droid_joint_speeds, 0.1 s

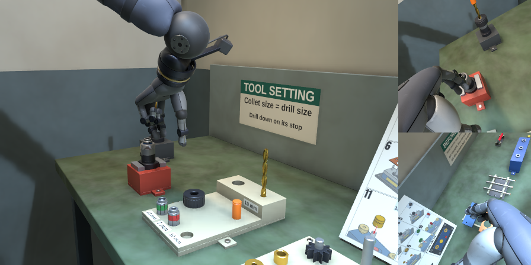R joints 133 58 -99 132 -97 98 -10, 470 -228 1219, 65 38 -66, 18 -92 -35, 96, tips 15 -12 123, 21 106 124, 4 106 125, -13 107 122, -28 104 102. L joints -43 134 22 107 84 -79 145, 497 438 999, 12 1 -99, 12 -99 1, 62, tips 15 -7 124, 24 -85 126, 6 -84 126, -10 -41 62, -21 -40 56. Torso joints 702. Camera 172 -138 1169, 55 80 -24, 82 -57 1

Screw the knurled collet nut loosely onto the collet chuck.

[0.00, 0.00, 0.00, -0.01, 0.00, 0.00, -0.01, 0.00, 0.000, 0.000, 0.000, 0.000, 0.000, 0.000, 0.000, 0.000, 0.000, 0.000, 0.000, 0.000, 0.000, 0.000, 0.000, -0.65, 0.38, 0.51, -0.15, 0.14, -0.17, 0.15, 0.33, 0.000, 0.000, 0.000, 0.000, 0.000, 0.000, 0.000, 0.000, 0.000, 0.001, -0.002, 0.011, 0.000, 0.000, 0.000, -0.003]
